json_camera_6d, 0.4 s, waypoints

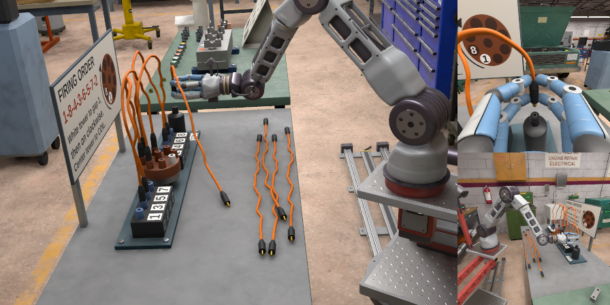R -171 -209 1813, -99 2 17, 14 -44 89, 4, tips 18 -10 146, 18 10 146, -18 13 146, -18 -12 146. Base. Camera 773, -8 -90 -43
{"arm": {"position": [-0.171, -0.209, 1.813], "rotation": [-0.091, -0.898, -0.430, 0.144, -0.439, 0.887], "gripper": 0.004, "thumb": [0.018, -0.010, 0.146], "index": [0.018, 0.010, 0.146], "middle": [-0.018, 0.013, 0.146], "ring": [-0.018, -0.012, 0.146]}, "base": [0.000, 0.000, 0.000]}

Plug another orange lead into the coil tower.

{"arm": {"position": [-0.175, -0.192, 1.822], "rotation": [-0.091, -0.899, -0.429, 0.144, -0.438, 0.887], "gripper": 0.000, "thumb": [0.018, 0.014, 0.132], "index": [0.018, -0.024, 0.125], "middle": [-0.018, -0.024, 0.124], "ring": [-0.018, 0.024, 0.124]}, "base": [0.000, 0.000, 0.000]}
